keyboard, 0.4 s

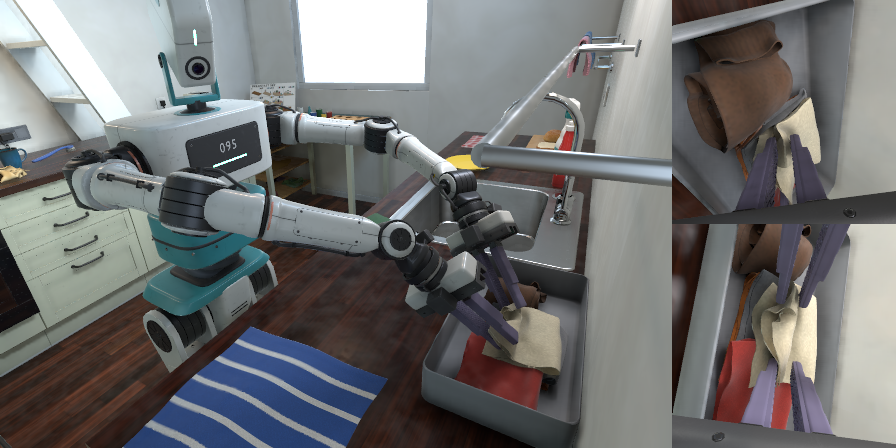R 254 477 507, 71 69 -14, 61 -70 -37, 18. L 303 476 593, 25 68 -69, 64 -65 -40, 17. Base. Camera 1444, -3 44 90, 100 6 0

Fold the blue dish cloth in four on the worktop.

R> a3 r1 L> a2 r3 w2
